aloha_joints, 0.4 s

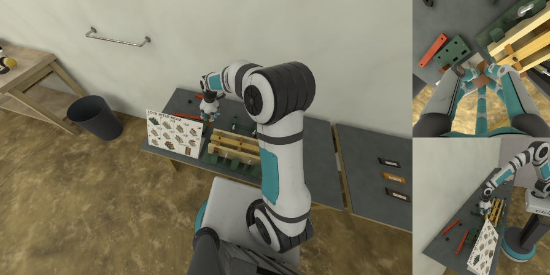R joints -37 34 95 -1 49 -141, 524 343 281, 3 0 -100, -100 2 -3, 18, tips 0 -17 145, 20 -6 146, 9 15 144, -9 14 145, -19 -6 146. Torso joints 820. Base. Camera 7 209 949, 48 14 -86, 29 -96 0
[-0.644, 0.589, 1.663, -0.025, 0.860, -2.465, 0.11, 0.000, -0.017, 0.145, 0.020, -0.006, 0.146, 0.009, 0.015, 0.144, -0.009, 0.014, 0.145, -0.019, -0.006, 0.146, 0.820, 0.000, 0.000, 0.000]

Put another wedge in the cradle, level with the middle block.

[-0.577, 0.348, 1.977, -0.028, 0.779, -2.528, 0.02, 0.000, 0.003, 0.132, -0.011, 0.002, 0.124, -0.001, -0.008, 0.128, 0.002, -0.011, 0.127, 0.011, 0.002, 0.125, 0.820, 0.000, 0.000, 0.000]
